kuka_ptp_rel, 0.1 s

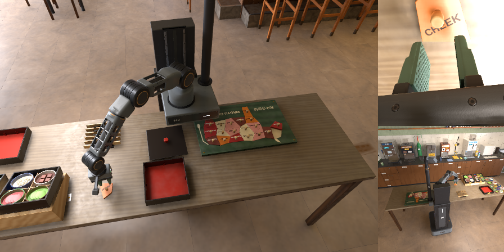R joints 50 66 62 0 52 -53, 439 -446 44, -1 0 -100, 6 -100 -1, 32. Torso joints 564. Base. Camera 1076 -150 1148, -63 12 -77, 19 98 0

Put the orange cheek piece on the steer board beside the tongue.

PTP_REL {A1 0.07, A2 0.06, A3 -0.01, A4 0.24, A5 -0.15, A6 -0.50}
